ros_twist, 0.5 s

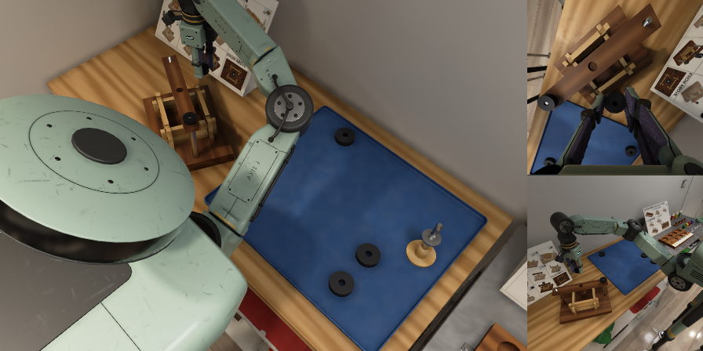R 599 393 232, 0 0 -100, 89 45 0, 32. Base. Camera 54 -348 1046, 42 39 -82, 70 -71 2

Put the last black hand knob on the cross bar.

twist: {linear: {x: -0.013, y: 0.212, z: 0.013}, angular: {x: 0.00, y: 0.00, z: 0.58}}
gripper: {position: 0.019}
cmd_vel: {linear: {x: 0.000, y: 0.000}, angular: {z: 0.000}}
